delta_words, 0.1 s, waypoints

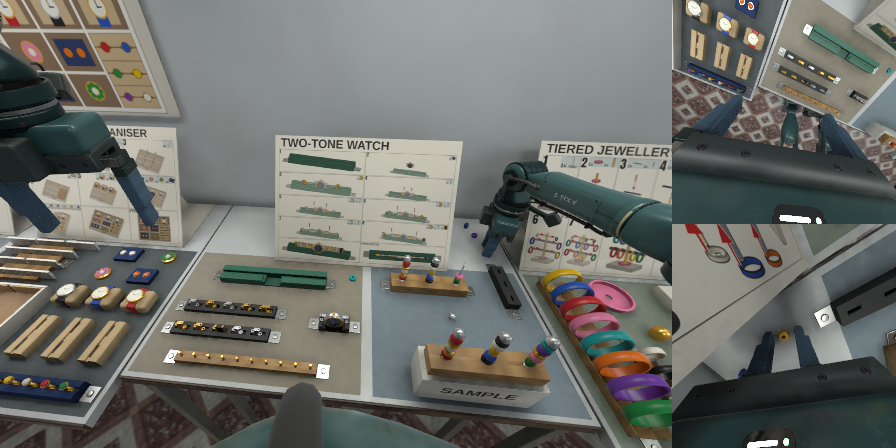R 392 479 478, 0 100 0, -39 0 -92, 29. L -300 204 257, 0 100 1, 99 0 11, 110. Base. Camera 494, 0 64 77, 100 0 0

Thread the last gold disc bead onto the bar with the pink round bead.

R away 1 tipaway 0 close 18 L right 0 tipaway 0 B500500500
